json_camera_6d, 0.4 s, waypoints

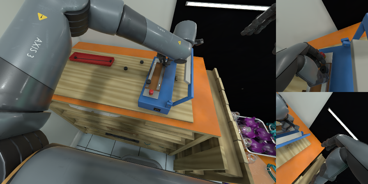R 389 -165 328, 0 61 80, -7 -79 61, 96, tips 17 -13 122, 29 106 123, 6 107 125, -18 107 121. L 151 -168 589, 1 60 80, 29 76 -58, 27, tips 17 -25 123, 25 -68 125, 6 -69 125, -13 -40 67. Base. Camera 482, 0 -60 -80
{"right": {"position": [0.389, -0.165, 0.328], "rotation": [-0.998, 0.054, -0.036, -0.065, -0.793, 0.605], "gripper": 0.096, "thumb": [0.017, -0.013, 0.122], "index": [0.029, 0.106, 0.123], "middle": [0.006, 0.107, 0.125], "ring": [-0.018, 0.107, 0.121]}, "left": {"position": [0.151, -0.168, 0.589], "rotation": [0.956, -0.238, 0.174, 0.295, 0.761, -0.578], "gripper": 0.027, "thumb": [0.017, -0.025, 0.123], "index": [0.025, -0.068, 0.125], "middle": [0.006, -0.069, 0.125], "ring": [-0.013, -0.040, 0.067]}, "base": [0.000, 0.000, 0.000]}

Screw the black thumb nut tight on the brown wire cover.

{"right": {"position": [0.389, -0.165, 0.328], "rotation": [-0.998, 0.048, -0.031, -0.057, -0.793, 0.606], "gripper": 0.096, "thumb": [0.017, -0.013, 0.122], "index": [0.029, 0.106, 0.124], "middle": [0.006, 0.107, 0.125], "ring": [-0.018, 0.107, 0.121]}, "left": {"position": [0.153, -0.167, 0.589], "rotation": [0.555, -0.665, 0.499, 0.832, 0.440, -0.338], "gripper": 0.027, "thumb": [0.017, -0.024, 0.124], "index": [0.025, -0.068, 0.125], "middle": [0.006, -0.068, 0.124], "ring": [-0.013, -0.040, 0.066]}, "base": [0.000, 0.000, 0.000]}
